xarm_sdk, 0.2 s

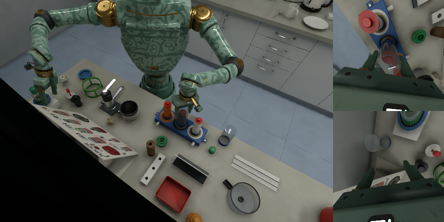R 482 -480 178, 32 -15 -93, -94 0 -33, 80. L 508 174 151, 0 -2 -100, 37 -93 2, 56. Base. Camera 1021 99 898, -57 -1 -82, -5 100 3
right.set_servo_cartesian([482.3, -480.3, 178.0, -160.6, -8.3, -92.9])
right.set_gripper_position(619)
left.set_servo_cartesian([508.3, 173.8, 150.7, 178.9, 0.6, 21.6])
left.set_gripper_position(437)
base.move(0.0, 0.0, 0.0)

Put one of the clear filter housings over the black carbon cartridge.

right.set_servo_cartesian([482.2, -480.3, 177.8, -160.6, -8.3, -92.9])
left.set_servo_cartesian([507.8, 173.7, 145.2, 178.8, 0.5, 21.6])
left.set_gripper_position(374)
